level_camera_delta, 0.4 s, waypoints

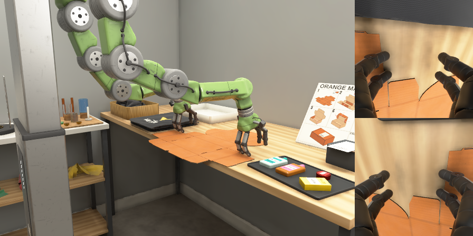R 308 362 1137, 28 95 16, -82 32 -48, 78, tips 18 -46 147, 18 47 146, -18 47 146, -18 -46 147. L 48 361 1518, 26 94 21, 74 -33 58, 77, tips 18 46 147, 18 -47 146, -18 -47 146, -18 46 147. Base. Camera 1211, 0 21 98, 100 1 0

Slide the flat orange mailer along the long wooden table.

R471508484493494512502i500503501m500503501r500499500 L472508481492506512504t500500500i500496501m500497501r500501500 B500500500
